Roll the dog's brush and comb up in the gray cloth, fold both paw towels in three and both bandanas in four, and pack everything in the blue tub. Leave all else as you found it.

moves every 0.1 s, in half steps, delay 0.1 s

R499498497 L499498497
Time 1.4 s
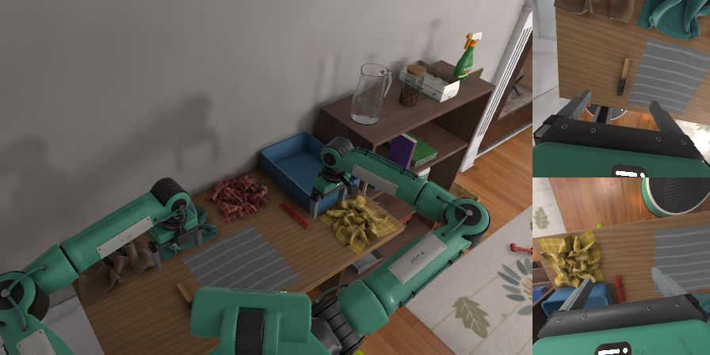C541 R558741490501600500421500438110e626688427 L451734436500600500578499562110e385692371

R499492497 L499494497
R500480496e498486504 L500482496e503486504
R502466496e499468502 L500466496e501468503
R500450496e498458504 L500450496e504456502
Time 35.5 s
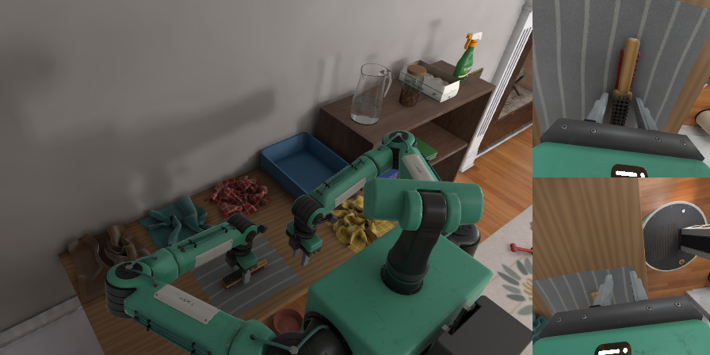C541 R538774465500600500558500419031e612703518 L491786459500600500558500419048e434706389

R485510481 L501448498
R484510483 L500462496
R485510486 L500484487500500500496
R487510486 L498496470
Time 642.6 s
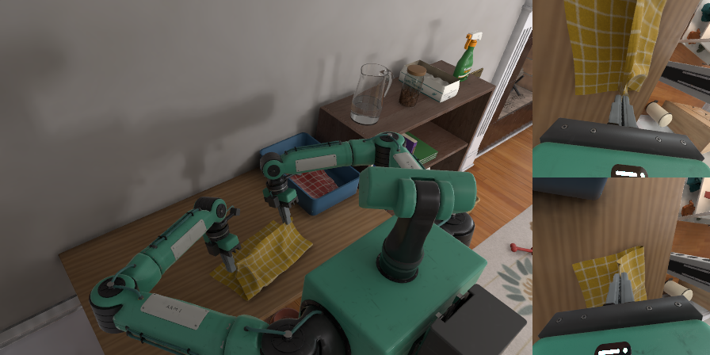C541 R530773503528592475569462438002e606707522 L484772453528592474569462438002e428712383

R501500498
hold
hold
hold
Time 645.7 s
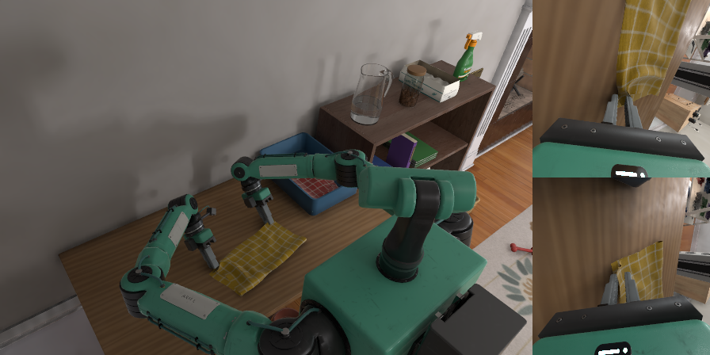C541 R516788515545579458557439445014e577718512 L470787466545579458557438446014e439721398

hold
hold
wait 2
R497496501 L497498501
R493496505 L493496505
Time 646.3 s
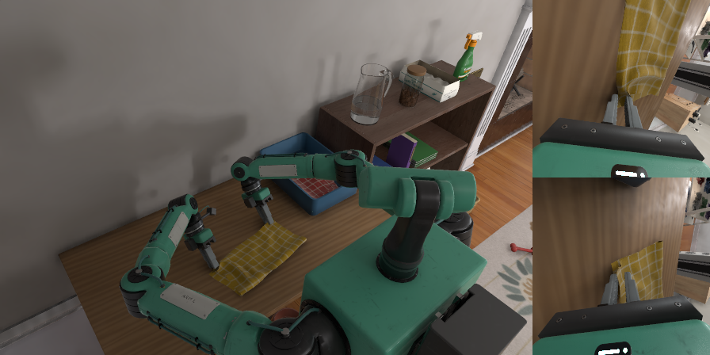C541 R516788515545579458557439445014e577718512 L470786466545579458557438446014e439721398

R488492510497498501500 L486494511
R486486513499498502500 L485490512
R488476514505500507500 L486480513505500507500
R489468512513500514500 L489468512513500514500e488470496
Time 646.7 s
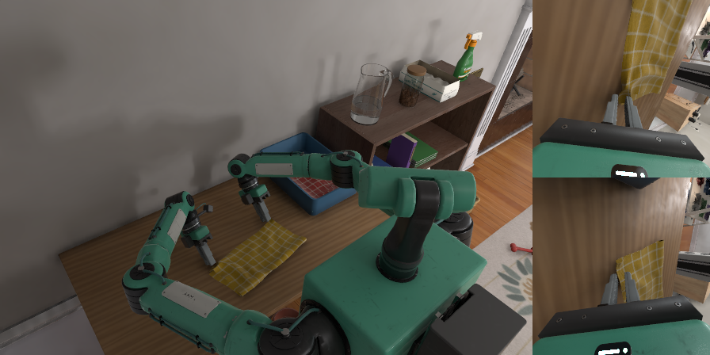C541 R513786518545579458558438446014e573718510 L467786468545579458557438446014e440721400

R493458510518500518500e527464521 L491458509518498518500e479458489
R495452506518496518500e532460521 L495452506517496520500e480460483
R496450503514490521500e530462520 L499452502514490521500
R498454499510482521500e530472516 L507456499511482519500
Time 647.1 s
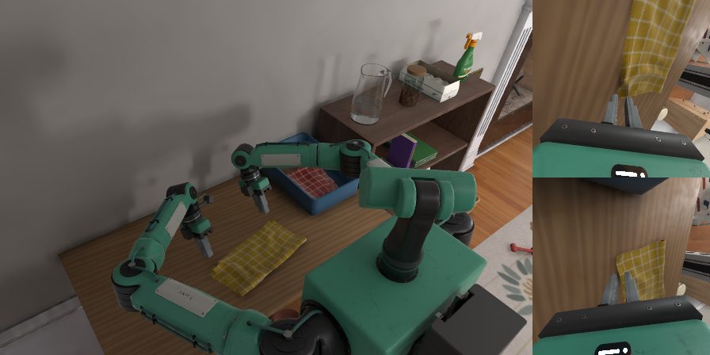C541 R511777520534588469566453441014e580711515 L465777471534589468566454441014e436713397

R501456498508480520500 L513460496508478520500
R503458495508478520500 L520460492508478520500
R504458493508478520500 L526460489508478520500
R503458490508478520500 L529460488508478520500
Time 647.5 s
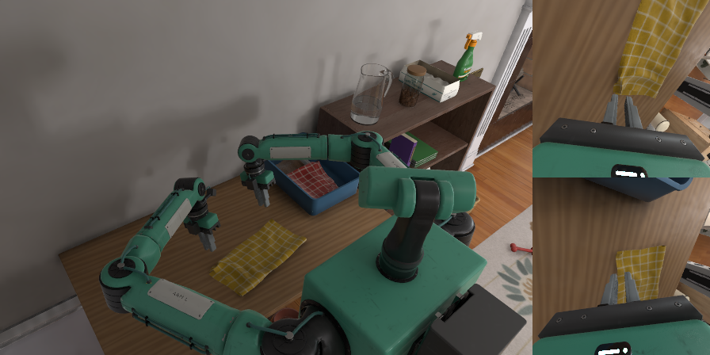C541 R511768520525595479580468450014e588705519 L468768470524595479580468450014e432706392

R503462490508478520500 L531464487506478519500
R503468490506478519500 L531468487507478517500
R503472490506478519500 L531474489507478517500
R503478490505476516506 L530476490508476515506
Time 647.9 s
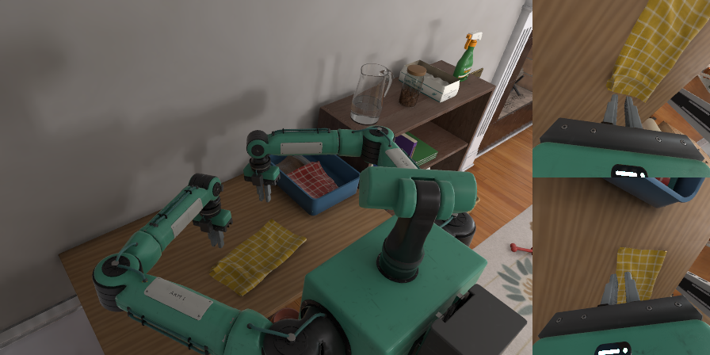C541 R511761518513598486591482463014e595701521 L474761468513598487591483463014e430701390

R505482489505472512500 L531478491505476512500
R505482489505472507505e510490503 L531480491504474506507e505482507
R505482489504470506500e508484502 L535482493504472506500
R505484489504470506504e508488502 L535482493504472505505
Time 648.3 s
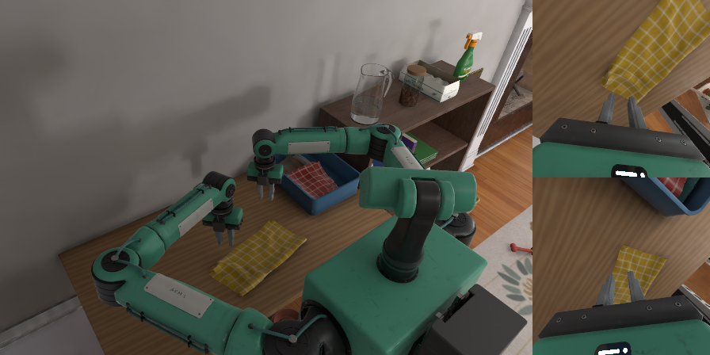C541 R512757516507599492598491481025e600699522 L480757467507599492598491480025e430697390

R505486489504470506500 L537482494504474505500
R505488489504470505505 L537484494503474504504
R505486489504470505500 L539484495502472505500
R506490488504470505506 L540488496504472506506
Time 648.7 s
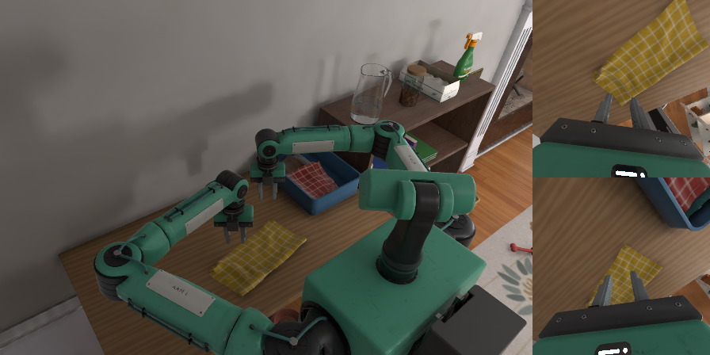C541 R513755515504600496600496504034e602697523 L488754466505600496600495500034e431694392

R506492488504472506500 L543490495504474505500
R506494488504472506500 L540492496504474505500
R505496491503478504500 L530496498503480504500
R502496492501486503500 L519498498501488503500
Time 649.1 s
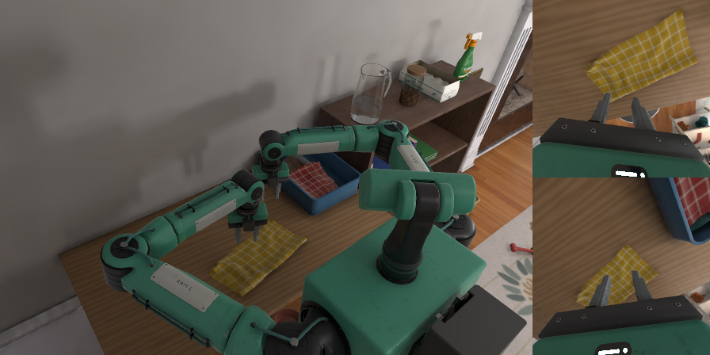C541 R514754513501600499598499522040e605697523 L495752466501600499598499518040e434692397

L508498497502494501500
R502498496500498500500
hold
R501498498
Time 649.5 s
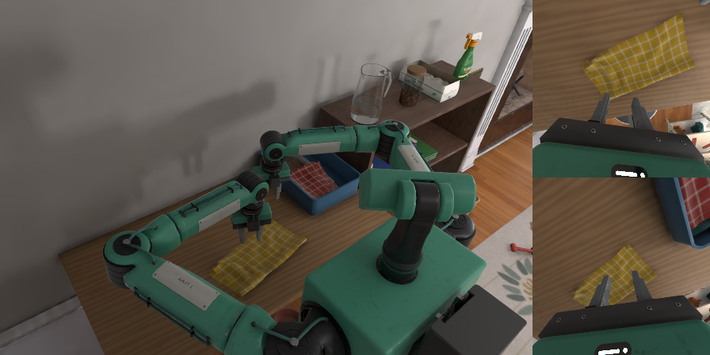C541 R514753512500600499596500528040e606697523 L498752466500600500597500523040e435692398

L504500497
R502502501500496500500 L516504504500496500500
R504506505502490501500 L532506512500490500500
R506512510501484503500 L552512522501482503500
R509518514499478502500 L567518528501474503500
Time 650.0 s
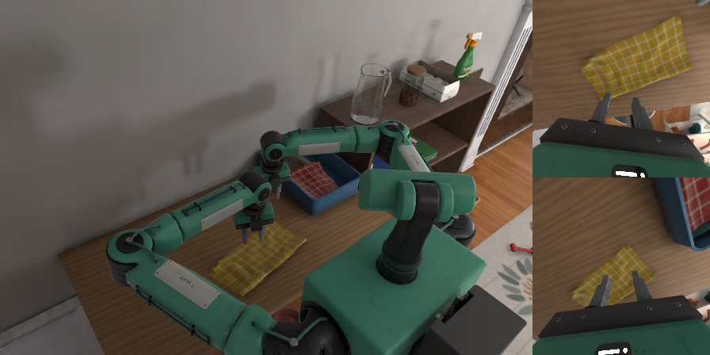C541 R514754513500600500595500532040e606697523 L501753467500600500596500527040e436693401

R511522514499476502500 L571522532501472503500
R510524512499476502500 L566522534501472503500
R507524508499476502500 L561524534503472504500e554510557
R505526507501476503500 L560526533503472504500e554510552
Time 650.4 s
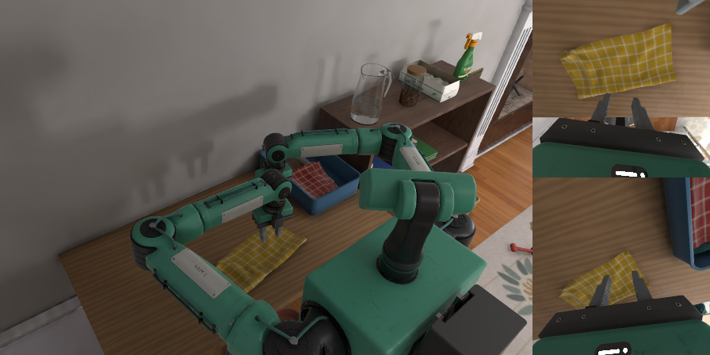C541 R516759516499600499588502547040e609700523 L515758475498600500589502545040e446695414

R506526505501476503500 L555526533501474503500e553516545
R509528505499478502500 L552528534501476503500e554518544
R508528502499482502500 L550530539501480503500
R508534497498484504500 L548534543499484502500
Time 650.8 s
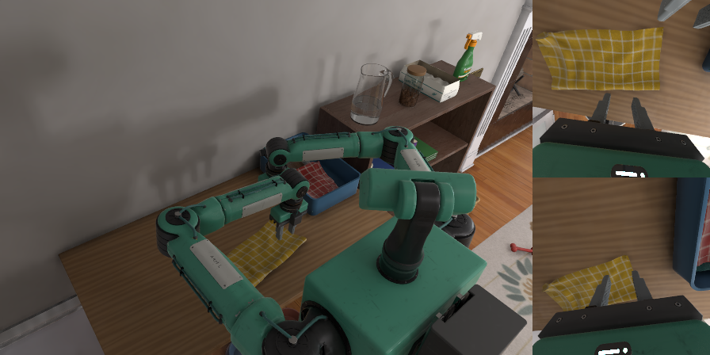C541 R517764518498600498580503560040e611703523 L525763481495600499580504560040e458698424

R508534497498486504500 L546534546497486501500
R508534497497486501500 L542536546499486502500
R509536496497486501500 L534538540499486502500
R507536495499486502500e505514498 L526540532499486502500
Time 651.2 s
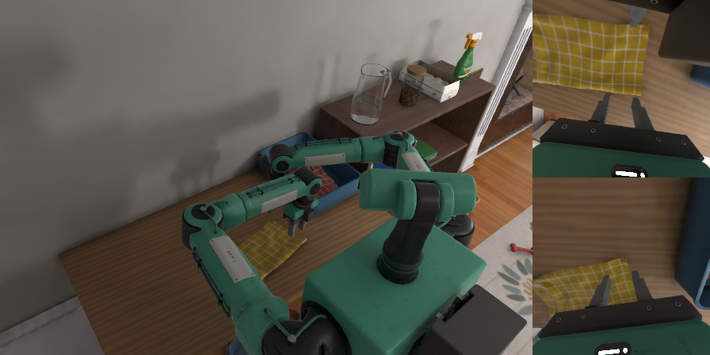C541 R519772518496600496572506569040e613707523 L535770491494600497572506569040e471703433

R503536495499490502500e501512498 L517538520500490500500
R500536496499494502500 L511538510498494499500
R499538497499496502500 L503538504
R498536499 L502536501499498497500
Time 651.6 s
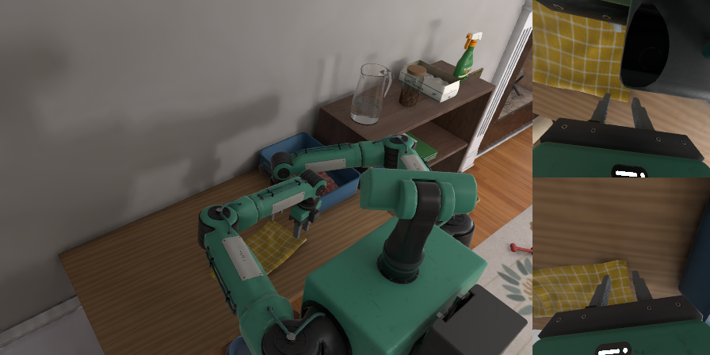C541 R520781517495600494566508575040e614710523 L540780498493600495565508575040e479709436

R499528497 L501526498
R500516496 L502516496
R501504498 L499506497
R501500498
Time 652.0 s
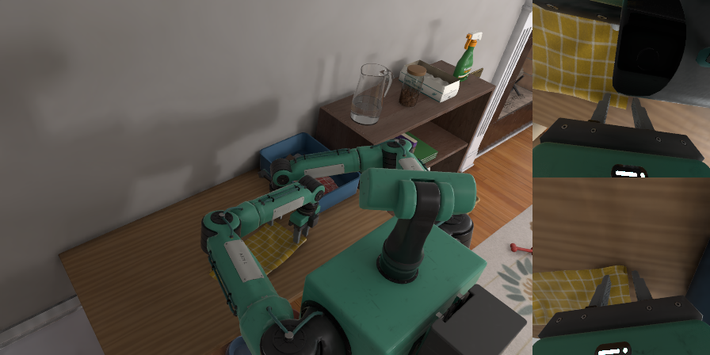C541 R520787518495600494565508576040e614713522 L541787498495600494565508576040e480713436

hold
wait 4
L497496496
hold
hold
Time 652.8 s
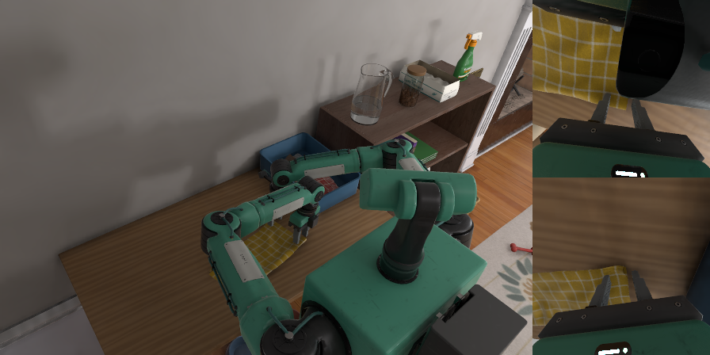C541 R520787518495600494565508576040e614713522 L540787498495600494565508576040e480713436

hold
R499500497 L499500497
R499502497 L499504497
R500504496 L499506497
R499506497 L500506496
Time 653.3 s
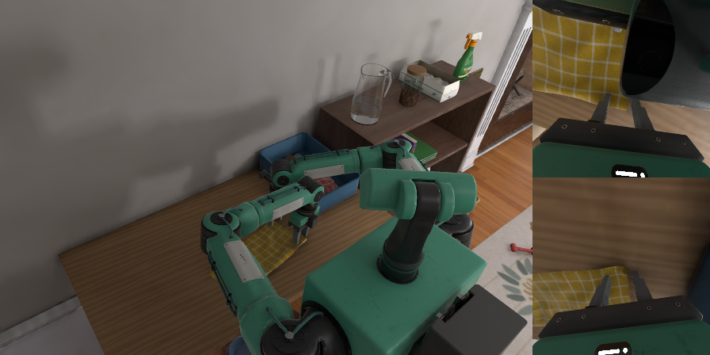C541 R520788518495600494565508576040e614714522 L540787498495600494565508576040e480713436

R499506497 L500504496
R499504497 L499504497
R499504497 L499506497
R499506497 L500506496
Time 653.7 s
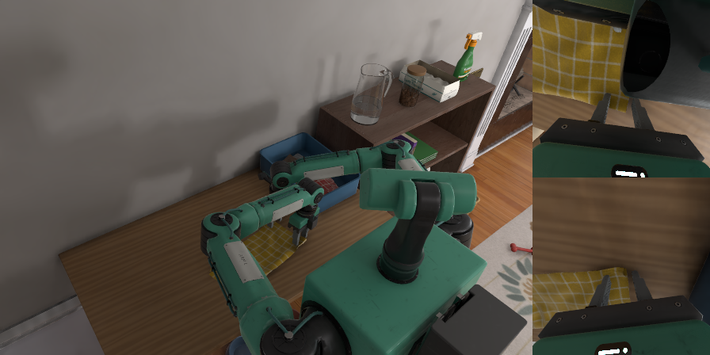C541 R520789518495600494565508576040e613714522 L540789498495600494565508576040e480714436

R499506497 L500506496
R499506497 L500506496498500499500
R500506496500500500496 L500506496498500499496
R498506495 L498506495
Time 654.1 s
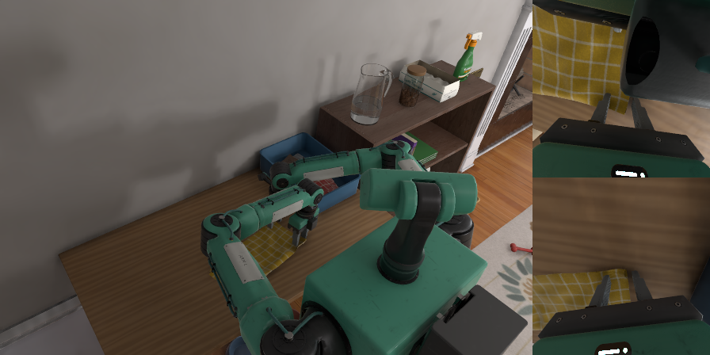C541 R520790518495600494565508576040e613715522 L540789498495600495565507576040e480715436

R496504494500500500496 L496506494500500500493
R496504491 L496504491
R494504490499500502496 L494504490497500501495
R493504487 L494504490
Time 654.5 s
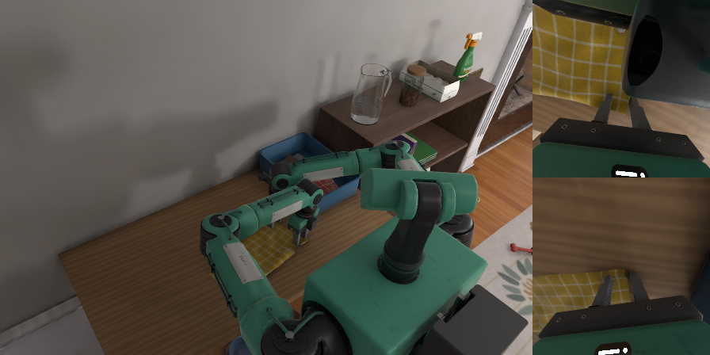C541 R520790518496600495565506576033e612715522 L540789498496600495565507576033e479715435

R493502487499500502495 L492504489497500501494
R491502486
R492504489497500501493 L492504489499500502496
R494504490 L492504489
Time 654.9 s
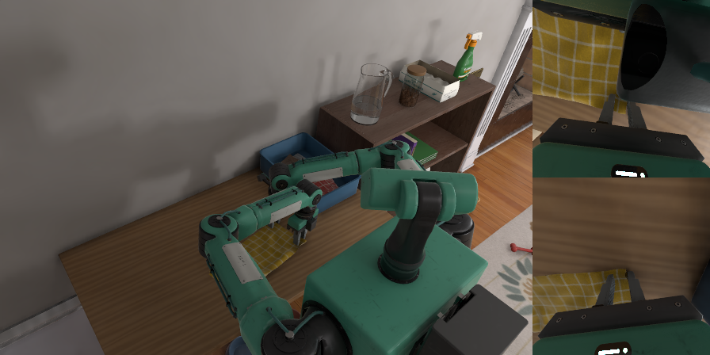C541 R520790517496600495565506576025e612715522 L539789498496600495565507576023e478715435

R494502490499500502496 L494504490497500501495
R492504489 L494504490
R494504490499500502495 L493504492497500501495
L491506491
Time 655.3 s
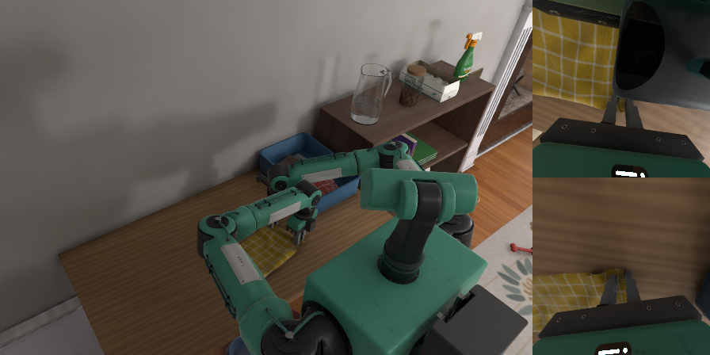C541 R519790516496600495565507576016e611715522 L539789497496600495565507576015e477715434

R495502493499500502496 L494506490499500502496
R493504492 L492504489
R495504493500500500497 L492504489
R498504495
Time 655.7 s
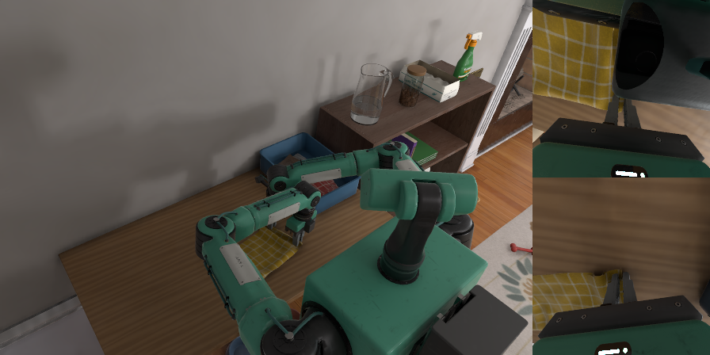C541 R517790514495600494565508576008e610716521 L538789495495600494565508576010e476715434

L498504495500500500496
R500504496 L499504497500500500504
R500504496500500500497 L499506497500500500504
hold
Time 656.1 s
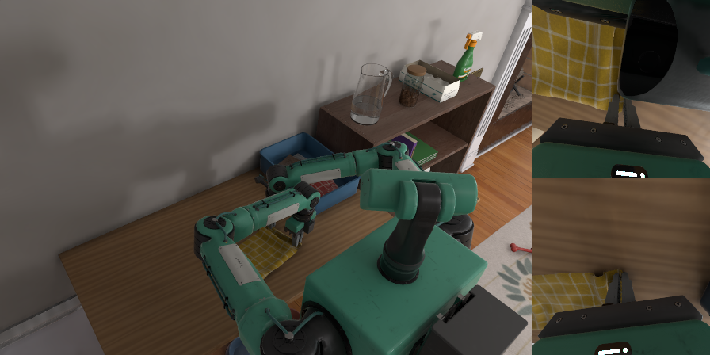C541 R517790514495600494565508576004e610716521 L537789495495600494565508576009e476715434

L499504497
hold
hold
R501506498501500498504
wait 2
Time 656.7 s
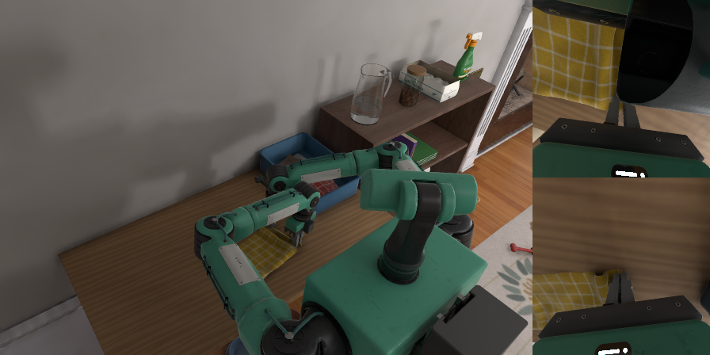C541 R517790514495600494565508576003e610715522 L537789495495600494565508576009e476715434

R499506497500500500500
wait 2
R502504496 L499502497
R500498496 L499498497
R500492496497500501500 L499490497499500502500
R498484495 L498482495498500504500
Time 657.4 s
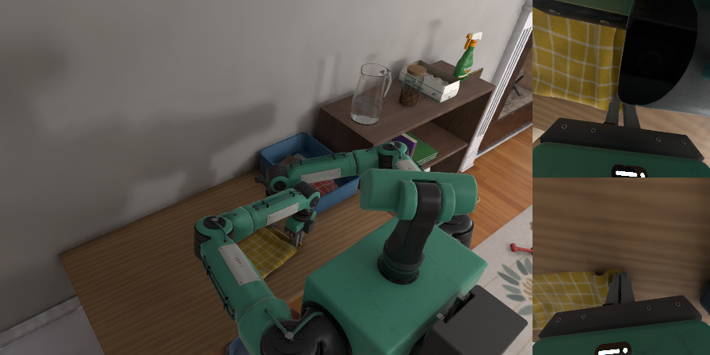C541 R517790514495600494565508576003e610715522 L537789495495600494565508576009e476715434

R498478495496500503500 L498474495500500504504
R496470494495500504500 L496468491499502506500
R496464491493500505500 L494464490495502509500
R494468490494500504500 L494468490494500508500
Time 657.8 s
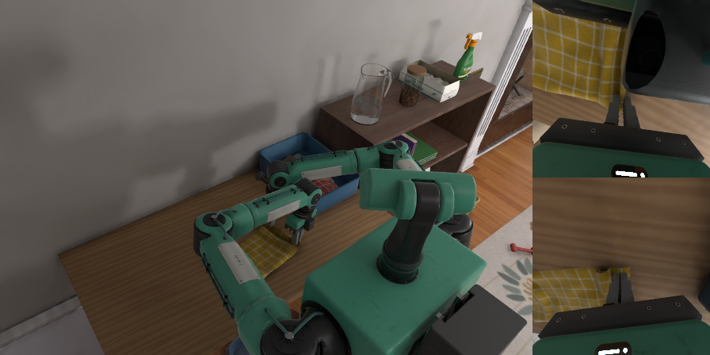C541 R517786513493599491565511575002e611714522 L536785494492599493565511575008e475712434

R495476493496500503500 L495476493
R496486494496500503500 L496486495499500502500
hold
R499498497500500500500
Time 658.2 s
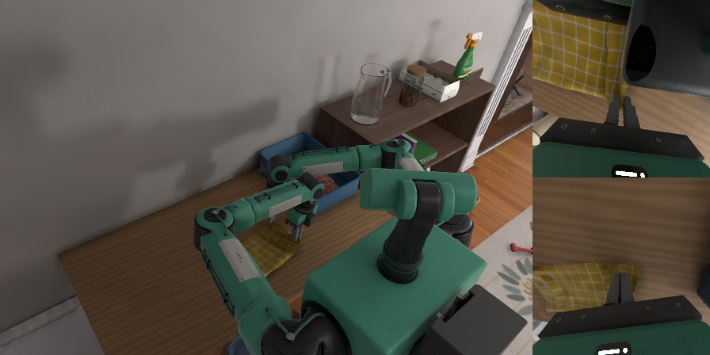C541 R516781512490599487564516575002e612713522 L535780493488599490565515575008e476709435

hold
hold
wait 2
R505502503 L503502499
R510508507503500499500 L505508503
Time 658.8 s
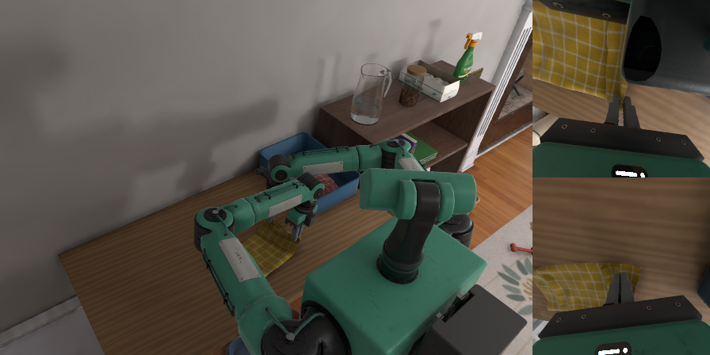C541 R516781512491599487564516575002e612713522 L535780493488599490565515575008e476709435

R516514513 L508514506501500498500
R519518516504500497500 L510520507504498497500
R515520514505500498500 L506522505505498496500
R509520509506500496500 L504520502505500496500
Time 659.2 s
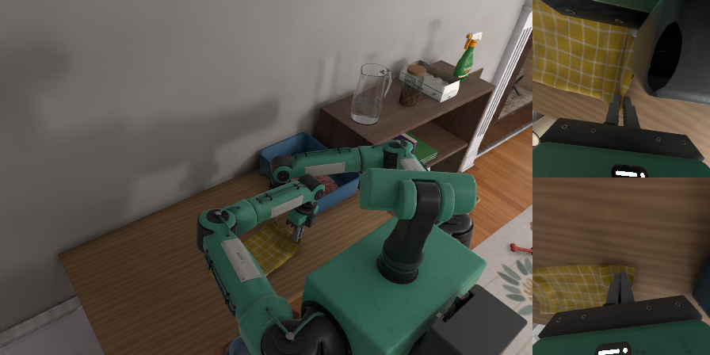C541 R519783515491599489565514575002e614714522 L537783495489599491564514575008e478711435

R505516503507500495500 L503520499503500495500e497510496
R502514501510500494500 L504518497503500495500
R503510499507500495500 L501512498505500496500
R501506498505500496500 L499506497
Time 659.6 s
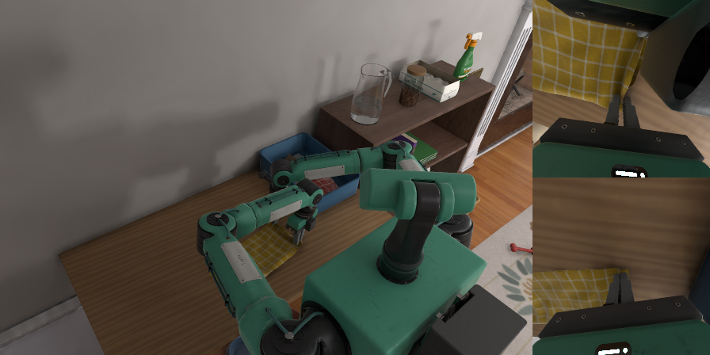C541 R520788517495600494565508576002e614715522 L538788495492599493565510576008e477713435

L499504497501500498500
hold
hold
hold
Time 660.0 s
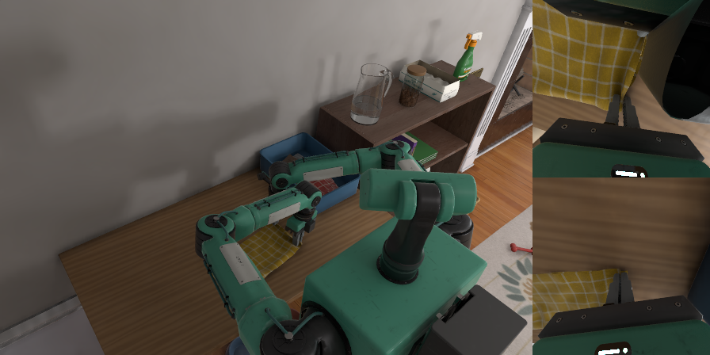C541 R520788517497600496565505576002e613715522 L538789495494600494565508576008e477714434

R499500497500500500540
Re496496500
hold
hold
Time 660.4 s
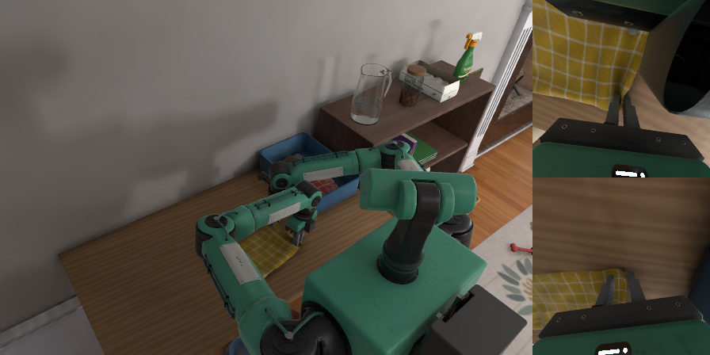C541 R520789517497600496565505576026e612715522 L538789495494600494565508576008e477714434

hold
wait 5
R502500496
R504504493
R504506493
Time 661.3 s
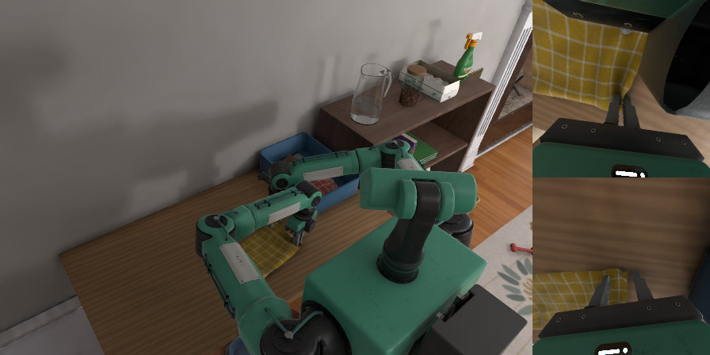C541 R520789517497600496565505576042e613714522 L538789495494600494565508576008e477714434

R502506496
R499506497
R499506497
R499506497
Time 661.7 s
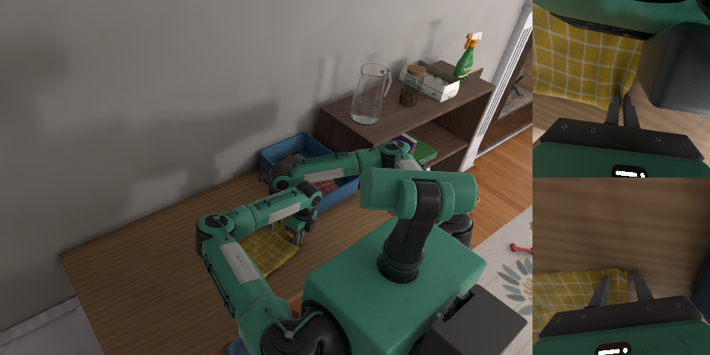C541 R521790516497600496565505576042e613715522 L538789495494600494565508576008e477714434

R499508497 L499498497
R498506495500500500496
hold
R496506494499500502493
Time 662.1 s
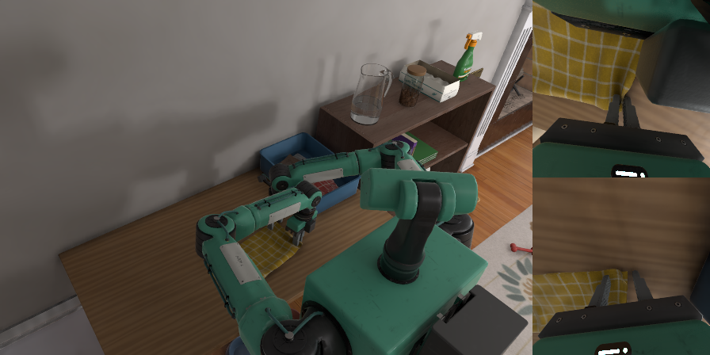C541 R521790516497600497565504576039e612715522 L538789495494600494565508576008e477714434

R496506491
R494504490499500502495
R493504487
R492504489499500502494
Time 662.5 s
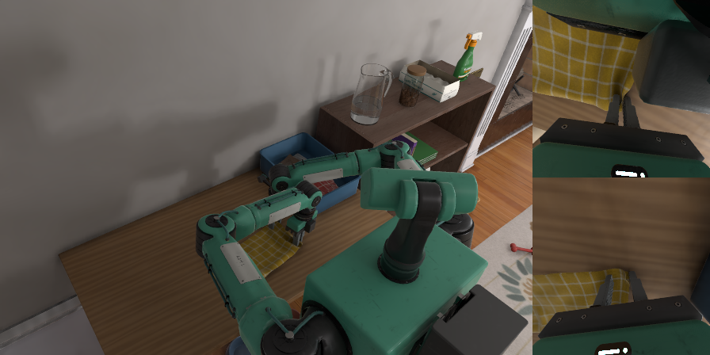C541 R521790516497600497565504576031e612715522 L538789495494600494565508576008e477714434

R492504489
R496504491499500502496
R496506491
R497506492498500499496
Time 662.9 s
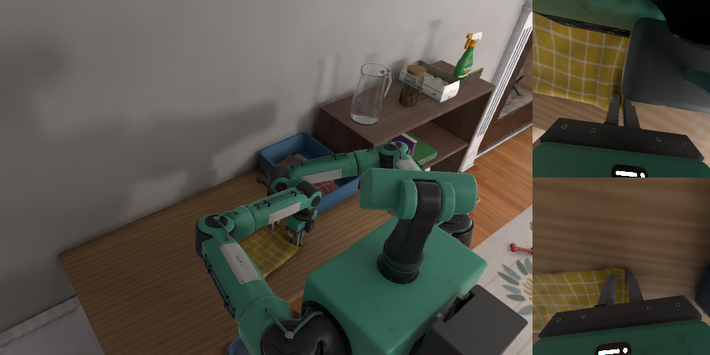C541 R519790515497600497565505576021e611715522 L538789495494600494565508576008e477714434

R496504491
R497506492500500500496
R496506494
R499506493500500500496e490492502
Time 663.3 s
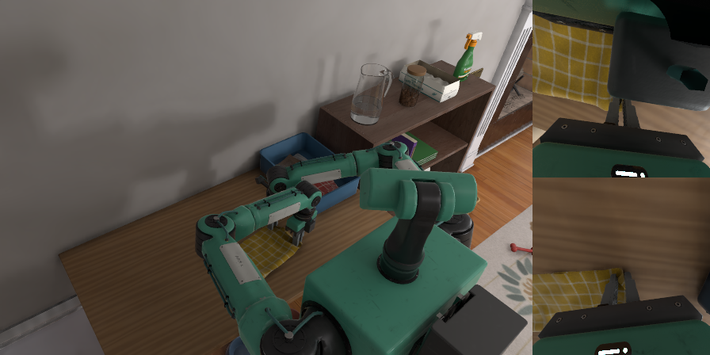C541 R518790514496600497565505576014e611716521 L538789495494600494565508576008e477714434

R497506492e485478503
R496506491500500500496e480474503
R496506491e480466503
R497506492500500500497
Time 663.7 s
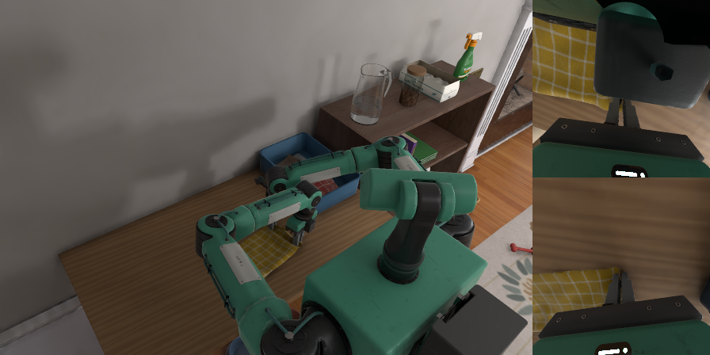C541 R518790513496600496565505576004e609711522 L538789495494600494565508576008e477714434

Re488488501
R500504496
hold
R500506496
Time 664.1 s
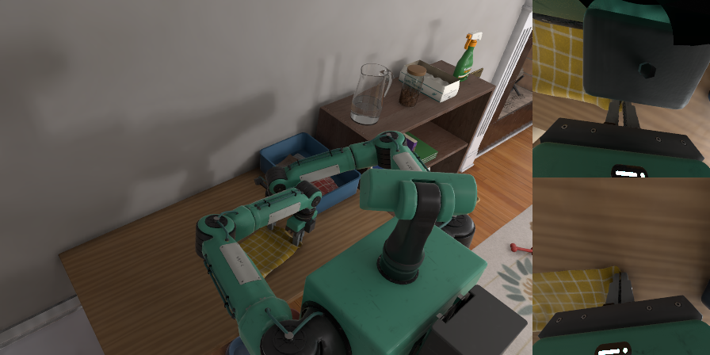C541 R517790513496600497565505576002e607707523 L538789495494600494565508576008e477714434

R500506496500500500504
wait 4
R499504497498500499500 L499498497
R499502497 L499496497
R500496496496500500500 L499492497
R500488496495500502500 L499488497
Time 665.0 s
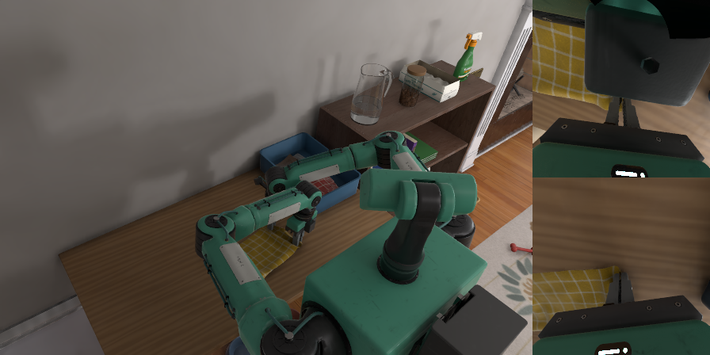C541 R517790513497600496565505576002e607707523 L538789495494600494565508576008e477714434

R497478496494500504500 L498480495501500503500
R496470494494500504500 L495472493499500506500
R496466491493500505500 L494466490497500510500
R494466490493498505500 L494464490495500509500
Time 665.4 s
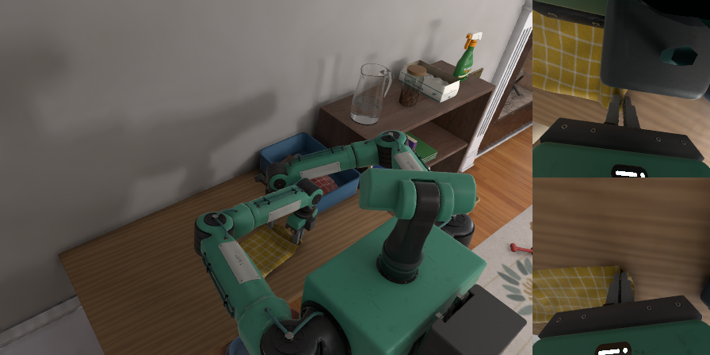C541 R517788512495600492565509575002e609706523 L537786495492600495565509576008e476712434

R494472490495500504500 L496472491496500507500
R495478493496500503500 L495480493497500505500
hold
L499494497
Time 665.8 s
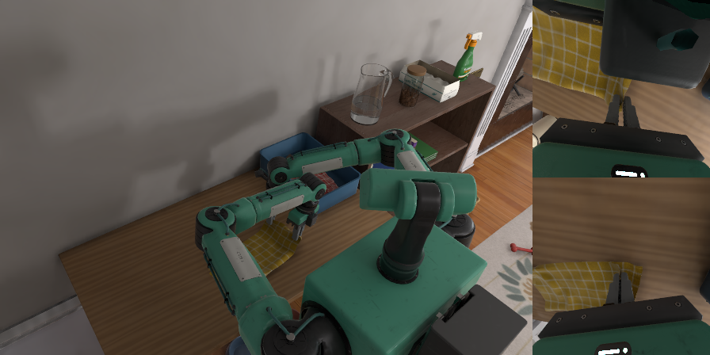C541 R516781511492599487564515575002e610705523 L536779493486599492564515575008e477708435

hold
L499498497
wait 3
L500500496
hold
